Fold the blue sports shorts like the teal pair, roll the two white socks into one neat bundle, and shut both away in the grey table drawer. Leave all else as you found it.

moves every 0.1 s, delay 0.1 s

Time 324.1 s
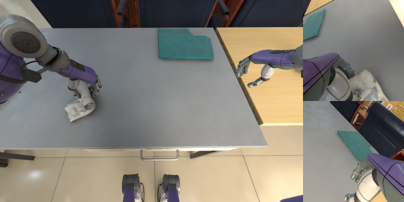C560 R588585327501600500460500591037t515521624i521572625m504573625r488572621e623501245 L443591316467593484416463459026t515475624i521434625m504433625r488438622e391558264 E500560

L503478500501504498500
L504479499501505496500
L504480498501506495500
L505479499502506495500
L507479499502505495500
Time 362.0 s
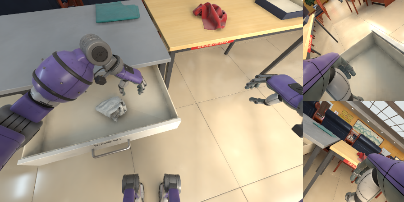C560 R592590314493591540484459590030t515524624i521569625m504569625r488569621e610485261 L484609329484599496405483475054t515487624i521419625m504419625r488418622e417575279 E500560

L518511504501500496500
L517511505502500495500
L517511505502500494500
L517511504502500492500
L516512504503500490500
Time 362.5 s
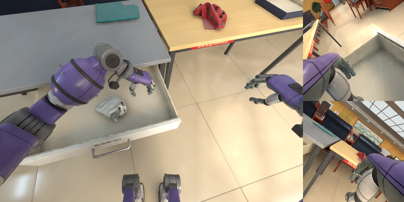C560 R592590314493591540484459590030t515524624i521569625m504569625r488569621e610485261 L494615331493600498403493475054t515487624i521419625m504419625r488418622e422580278 E500560

L515511504503500490500
L512510502502500492500
L508507502502500494500
L503503501
L501501500
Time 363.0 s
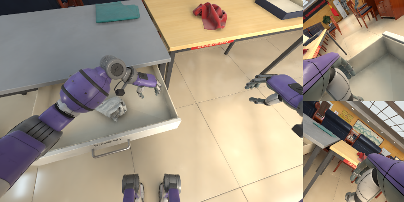C560 R592590314493591540484459590030t515524624i521569625m504569625r488569621e610485261 L501620333508600502403508475054t515487624i521419625m504419625r488418622e424584274 E500560

hold
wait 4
L501500500
hold
hold
hold
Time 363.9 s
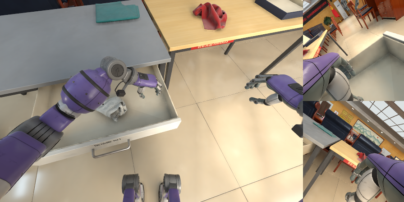C560 R592590314493591540484459590030t515524624i521569625m504569625r488569621e610485261 L501620333508600502403508475054t515487624i521419625m504419625r488418622e425584274 E500560

L499495500500499499500t500505500i500494500m500495500r500495500
L497489499t500511500i500489500m500489500r500489500
L494483498500498499500t500516500i500484500m500485500r500485500
L490479498500496499500t500517500i500486501m500483500r500486499
L485480495500495499500t500517498i500484498m500483499r500483498
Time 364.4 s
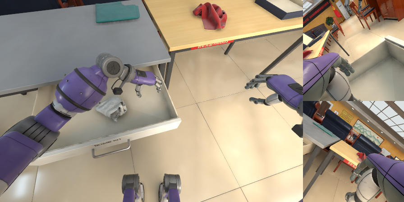C560 R592590314493591540484459590030t515524624i521569625m504569625r488569621e610485261 L499613332510600503405510472086t515504625i521402626m504403625r488403622e421582274 E500560

L480484494500494498500t500516494i500484494m500483495r500482495
L478489492500494498500t499515493i500486492m500486494r500485494
L476492492501493499500t500510495i500489494r500491495
L475495492501494499500
L475497491500495499500
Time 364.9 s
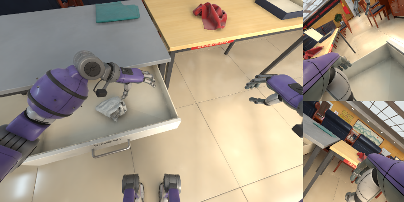C560 R592590314493591540484459590030t515524624i521569625m504569625r488569621e611485261 L487607328512599506409513461096t515523618i521384618m504384619r487383615e410580266 E500560

L475498491500495499500
L475498492500494500500t500500499
L475499492500494500500
L475500492500495499500t500499500
L474502492500495500500
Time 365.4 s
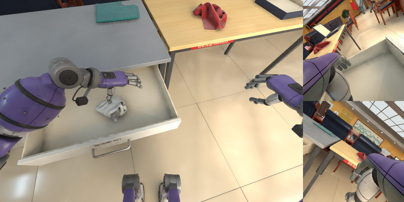C560 R592590314493591540484459590030t515524624i521569625m504569625r488569621e610485261 L472606324513599507414515451096t515523617i521383618m504383619r487383615e399576254 E500560

L475503493500494500500
L475504493499494500500
L475505493499495500500
L480504495500496500500
L487503497
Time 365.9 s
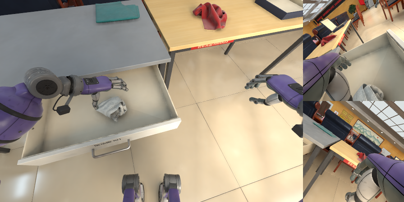C560 R592590314493591540484459590030t515524624i521569625m504569625r488569621e611485261 L459608320512599508419515443096t515523617i521383618m504383619r487383615e390569244 E500560

L494502498500499500500
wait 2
L500500500
L500501500
L498503501499500499500
L497505501498501498500
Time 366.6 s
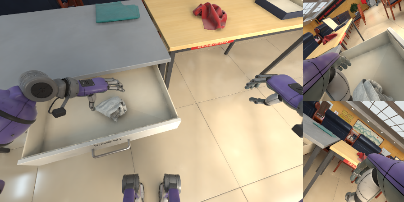C560 R592590314493591540484459590030t515524624i521569625m504569625r488569621e610485261 L458609320512599508420515442096t515523617i521383618m504383619r487383615e390568243 E500560

L496508502497503497500
L496511503495504496500
L496511502495503495500
L496511502495503495500
L497512502495504495500
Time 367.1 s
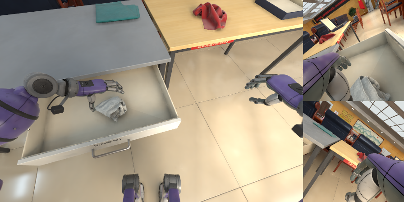C560 R592590314493591540484459590030t515524624i521569625m504569625r488569621e610485261 L456614320520598500418516445096t515523617i521383618m504383619r487383615e391570245 E500560

L498512502495504495500
L498512501495503495500
L498511501496503495500
L499512501496503496500
L501513500496503497500
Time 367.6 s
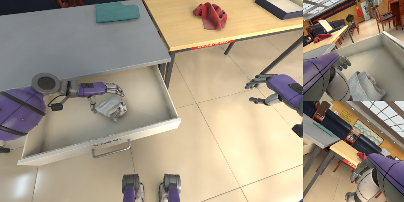C560 R592590314493591540484459590030t515524624i521569625m504569625r488569621e611485261 L455621321529595488416520450096t515523617i521383618m504383619r487383615e395575248 E500560

L502513499497503497500
L503513499497503496500
L504513498497503497500
L505512497498503497500
L505509498498502498500
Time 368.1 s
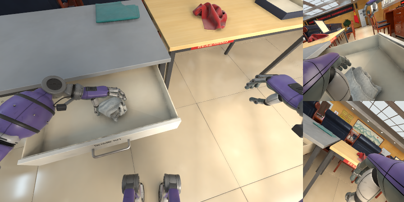C560 R592590314493591540484459590030t515524624i521569625m504569625r488569621e610485261 L457627320534592482414522453096t515523617i521383618m504383619r487383615e400579250 E500560

L503506498
L502503499499501499500
hold
L500500500500500500500
hold
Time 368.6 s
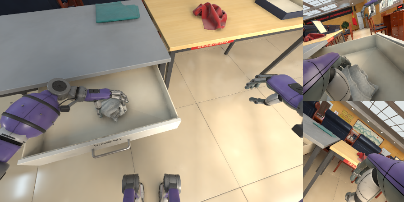C560 R592590314493591540484459590030t515524624i521569625m504569625r488569621e610485261 L458629319535591479414523455096t515523617i521383618m504383619r487383615e401580251 E500560

Lt500497501i500505503m500503502r500502502
Lt500492505i500511506m500509505r500508505
Lt500489506i500514507m500512506r500512506
Li500515505m500512504r500513504
Lt500490503i500512502m500512502r500511502
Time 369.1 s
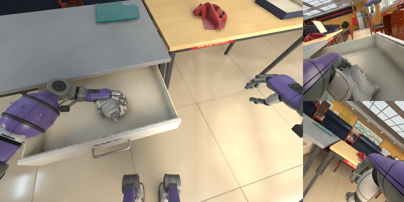C560 R592590314493591540484459590030t515524624i521569625m504569625r488569621e610485261 L458629319535591479414523454096t515515622i521395625m504393625r487392620e401580251 E500560

Lt500488502i500510500m500512500r500511501
Li500509499m500511500r500513500
Lt499495500i500510500m500511500r500512500
Lt499493500i500512500m500512500r500512500
Lt500489500i500512500m500512500r500512500
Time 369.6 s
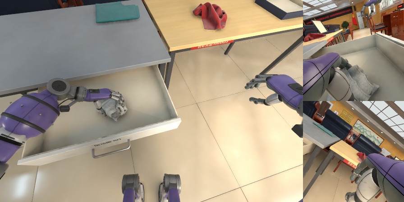C560 R592590314493591540484459590030t515524624i521569625m504569625r488569621e611485261 L458629319535591479414523454072t515501624i521415626m504413626r488413622e401580251 E500560

Lt500488500i500511500m500512500r500512500
Lt500489500i500512500m500512500r500512500
Lt500489500i500512500m500512500r500512500
Lt500489500i500506500m500506500r500505500
Lt500489500i500504500m500506500r500505500
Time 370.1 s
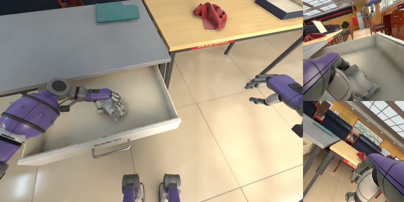C560 R592590314493591540484459590030t515524624i521569625m504569625r488569621e610485261 L458629319535591479414523454040t515486625i521432626m504430626r488430622e401580251 E500560

Lt500489500r500504500
Lt500498499i500504499m500502499r500507500
Lt501494499i500508499m500504499r500510500
Lt501490498i500511498m500506499r500509500
Lt501488498
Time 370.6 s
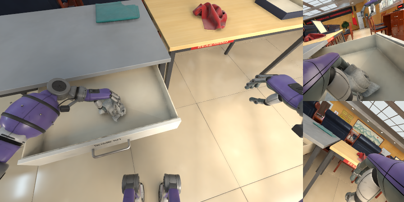C560 R592590314493591540484459590030t515524624i521569625m504569625r488569621e610485261 L458629319535591479414523454026t515477624i521437625m504436625r487439622e401580251 E500560

Li500507498m500504499r500504499
Li500505499m500503500r500504499
Lt500495499i500504499
Lt500497500i500503500r500503500
Lr500503500
Lt500497500r500504500
Lm500502500
hold
Lr501503499
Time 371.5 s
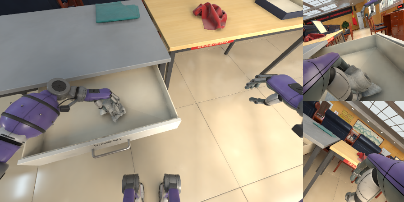C560 R592590314493591540484459590030t515524624i521569625m504569625r488569621e610485261 L458629319535591480414523454019t515476625i521441626m504442625r488446622e401580251 E500560

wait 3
Lt500496500
hold
Lr500503499
Li500504500m500502500
hold
Lt500495499r500503499
Lt500494499i500505499m500502500r500504499
hold
hold
Lm500502499
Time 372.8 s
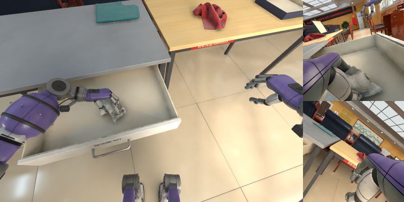C560 R592590314493591540484459590030t515524624i521569625m504569625r488569621e610485261 L458629319535591480414523455018t515476625i522443626m504444626r487449622e401580251 E500560

hold
Lt500493499
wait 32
L500498500501500501500
L500495500502499501500
L500492500503499502500m500502500r501503500
L501489500504499502500
L501487500504499502500i499504499
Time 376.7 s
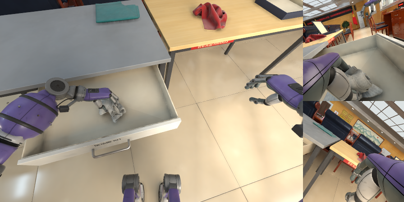C560 R592590314493591540484459590030t515524624i521569625m504569625r488569621e610485261 L458626319533593484414523454017t515476625i522443626m504444626r487450623e399578249 E500560

L502486499504499502500i499505499r500502499
L502486500505499502500m500502499
L502487500505499503500
L503488500504499503500t500492499e492491498
L503488500504499503500
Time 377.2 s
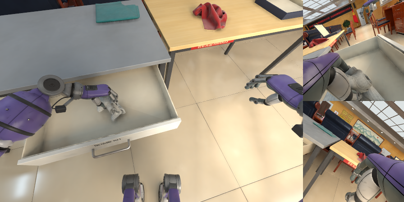C560 R592590314493591540484459590030t515524624i521569625m504569625r488569621e611485261 L459619319529596493414522455017t515476625i521444627m504444626r487451622e395574247 E500560

L503488500504500504500r500502499
L504489499505500504500i500505499m500502500
L505489500505499504500m500503499
L505489500504499504500
L505489501504500504500t500491498i500506498
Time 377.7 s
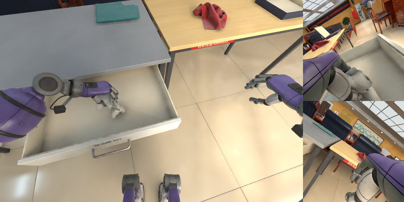C560 R592590314493591540484459590030t515524624i521569625m504569625r488569621e611485261 L461613320522598501413520455016t515476626i521444627m504445626r487451622e393571247 E500560

L506489501505500504500
L506489501505499504500
L506489501504499505500
L507490501504500505500
L507491501504500504500
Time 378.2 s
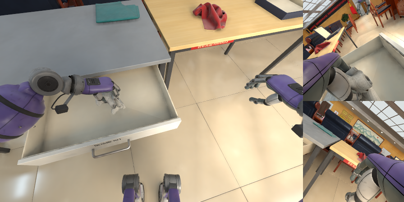C560 R592590314493591540484459590030t515524624i521569625m504569625r488569621e611485261 L464607321513599509412516456016t515476625i522445627m504445626r487451622e392570249 E500560

L505493500503500503500
L504494500503500502500
hold
L501499500
hold
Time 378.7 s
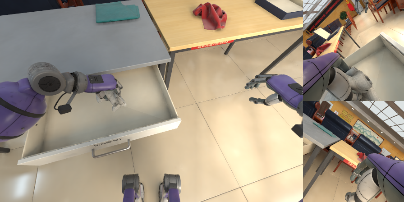C560 R592590314493591540484459590030t515524624i521569625m504569625r488569621e611485261 L466604321510599514411515457016t515476625i522445627m504445626r487451622e392570249 E500560

hold
hold
hold
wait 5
L502502501
L503506501
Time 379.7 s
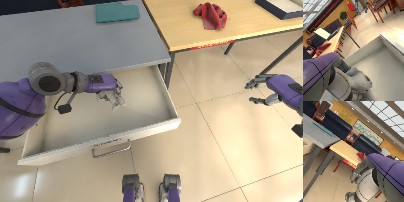C560 R592590314493591540484459590030t515524624i521569625m504569625r488569621e611485261 L466605321510599514411515457016t515476625i522445627m504445626r487451622e393571250 E500560

L505509501500501501500
L507511502500502501500
L508512503500502500500
L509512503
L509512503500501500500
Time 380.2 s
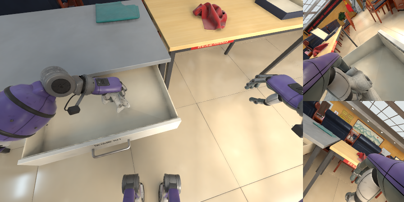C560 R592590314493591540484459590030t515524624i521569625m504569625r488569621e611485261 L471611322510599514410514459016t515476625i522445627m504445626r487451622e397575251 E500560

L510511503500502500500
L510511503500502500500
L510511503
L510510504500501500500
L511510503500502500500
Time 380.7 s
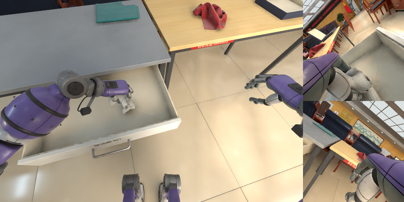C560 R592590314493591540484459590030t515524624i521569625m504569625r488569621e611485261 L476617324510599513409515462016t515476625i522445627m504445626r487451622e402579254 E500560

L511509504500502500500
L511509504500501499500
L512509504500501499500
L512508504500502499500
L513508504
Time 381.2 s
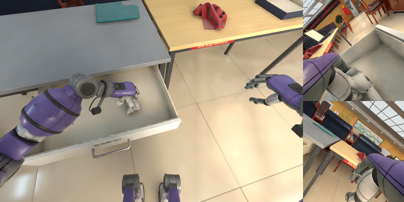C560 R592590314493591540484459590030t515524624i521569625m504569625r488569621e611485261 L482622326512598513408516465016t515476625i522445627m504445626r487451622e407583257 E500560

L512508504500501500500
L512507504500501500500
L513506504500502499500
L513507504
L513506505499501499500
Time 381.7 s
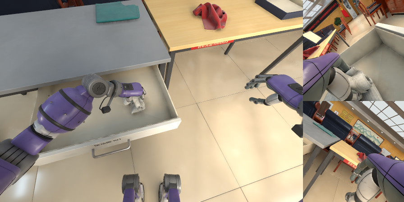C560 R592590314493591540484459590030t515524624i521569625m504569625r488569621e611485261 L489626328513598512407517467016t515476625i522445627m504445626r487451622e413586260 E500560

L513506505t500491499
L514505504500501499500
L514505504
L513504504
L514503504
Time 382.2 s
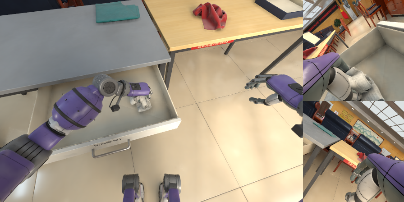C560 R592590314493591540484459590030t515524624i521569625m504569625r488569621e611485261 L497629331515598511407518468016t515476626i522445627m504445626r487451622e419588263 E500560

L514502504
L512501503
L507501502
L504501501
hold
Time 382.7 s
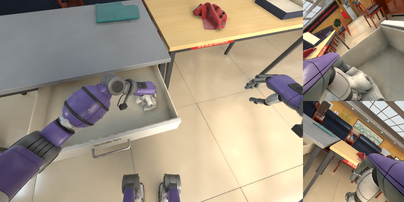C560 R592590314493591540484459590030t515524624i521569625m504569625r488569621e611485261 L502629332515598511407517468016t515476626i522445627m504445626r487451622e424589266 E500560

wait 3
Lt500494499i499500500m500498501r500498501
L499501500499500500500t500507500i500484502m500482502r499484503
Lt500522499i500466500m500466501r499461502
L499500501t500526499i499465498m501466499r500459499
Lt500521499i499474497r501472497
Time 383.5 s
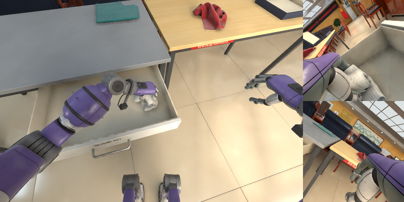C560 R592590314493591540484459590030t515524624i521569625m504569625r488569621e611485261 L502629332515598510407517468064t515493626i522415628m504415627r486417625e424589266 E500560

L499499500t500511499m500489498r502486497
Lt500506499i500496499
Lt500502499
Lt500499500
L499500500
